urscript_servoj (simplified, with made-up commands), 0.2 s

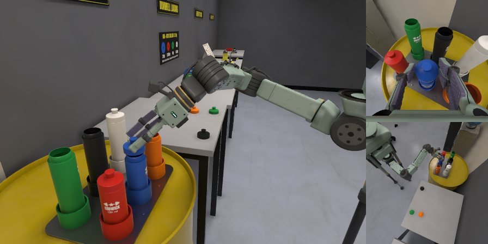R joints 13 104 -74 104 67 -72 -124, 714 432 186, 57 51 -64, 66 -75 0, 54. Torso joints 617. Base. Camera 342 811 452, 48 -79 -39, -85 -52 0
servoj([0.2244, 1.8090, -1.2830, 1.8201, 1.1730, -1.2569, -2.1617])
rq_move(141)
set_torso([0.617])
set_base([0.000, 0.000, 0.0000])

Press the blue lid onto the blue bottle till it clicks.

servoj([0.2283, 1.7933, -1.2980, 1.8332, 1.1518, -1.2478, -2.1516])
rq_move(169)
